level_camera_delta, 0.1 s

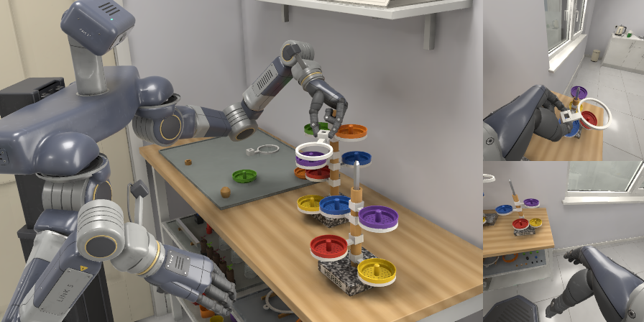R -118 558 810, -2 87 49, 99 9 -10, 96, tips 15 -12 123, 21 106 124, 4 106 125, -13 107 122, -28 104 102. L 168 446 1258, -26 79 -56, -91 0 42, 10, tips 15 -29 124, 15 -62 126, 7 -45 63, -10 -42 56, -22 -41 51. Base. Camera 1631, -3 37 93, 100 7 0

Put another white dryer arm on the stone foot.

R500500500500500500500t500500500 L512501467499518499490t502481494i503519493m500500500r500500500l501501501 B500500500
